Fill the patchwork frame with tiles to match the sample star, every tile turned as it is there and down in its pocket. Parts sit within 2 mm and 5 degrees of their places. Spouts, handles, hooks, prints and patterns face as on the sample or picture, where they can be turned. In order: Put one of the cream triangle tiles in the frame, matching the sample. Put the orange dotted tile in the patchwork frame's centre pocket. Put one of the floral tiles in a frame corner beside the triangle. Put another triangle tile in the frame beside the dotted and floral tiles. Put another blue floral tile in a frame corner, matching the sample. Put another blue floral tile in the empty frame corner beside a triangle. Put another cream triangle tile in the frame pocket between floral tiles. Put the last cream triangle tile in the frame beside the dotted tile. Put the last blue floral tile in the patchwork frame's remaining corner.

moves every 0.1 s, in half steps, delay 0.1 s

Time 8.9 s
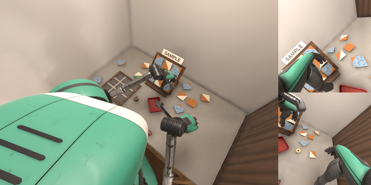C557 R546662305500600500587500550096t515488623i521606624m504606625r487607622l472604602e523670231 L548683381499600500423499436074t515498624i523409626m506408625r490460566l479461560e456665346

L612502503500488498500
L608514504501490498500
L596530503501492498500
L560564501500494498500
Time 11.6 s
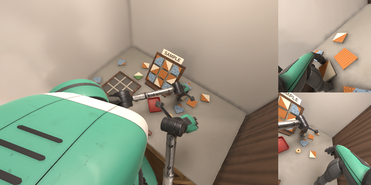C557 R546662305499600500587500550096t515488623i521606624m504606625r487607622l472604602e523670231 L574720382499600500429500429074t515498624i523409626m506408625r490460566l479461560e476661341

hold
hold
L500502502500500498500
L500504502
hold
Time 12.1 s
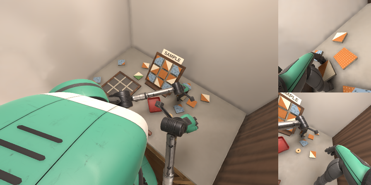C557 R546662305499600500587500550096t515488623i521606624m504606625r487607622l472604602e523670231 L575720382500600500429500429074t515498624i523409626m506408625r490460566l479461560e476661341

hold
L500498498502500500500t500494500i500505500m500506500
L500492498501500498500i500510500m500511500
L500492498501500498500t500494500i500509500m500505500
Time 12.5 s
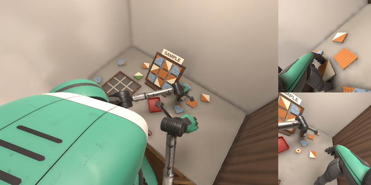C557 R546662305499600500587500550096t515488623i521606624m504606625r487607622l472604602e523670231 L575720382501600501429501429065t515494624i523414626m506414625r490460566l479461560e476661341

Lt500495500i500504500m500505500
L500498500t500495500i500502500
Lt500493500i500504500m500504500r500500499
Lt501478498i499512499m500510498r500500497l500500498
Lt502465493i499518497m500516496l501500497
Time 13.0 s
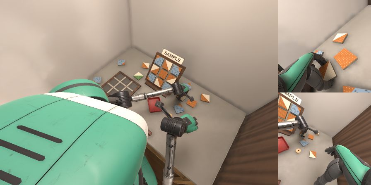C557 R546662305499600500587500550096t515488623i521606624m504606625r487607622l472604602e523670231 L575719382501600501430502429056t515489624i524419626m506419625r490460566l479461560e475661341

Lt502471495i499515498m500513497r500500497
Lt502476496i499514498r500500497l501499497
L500496500t501484498i499510499m500508499r500500497
L500486500t501489499i499507499m500506499r500500497l500500498
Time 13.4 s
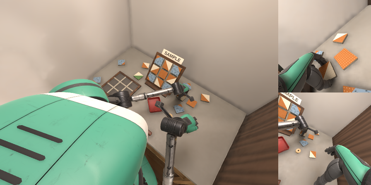C557 R546662305499600500587500550096t515488623i521606624m504606625r487607622l472604602e523670231 L575719382501600501430502429054t515488625i524420626m506419625r490460562l479460556e475661341

L498470500t501492499i500505499m500504499r500500497l500500498
L498444500t501493500m500503500l500500498
L498420499t500494500i500503500m500502500r499499499l500499499
L500400498t500495500
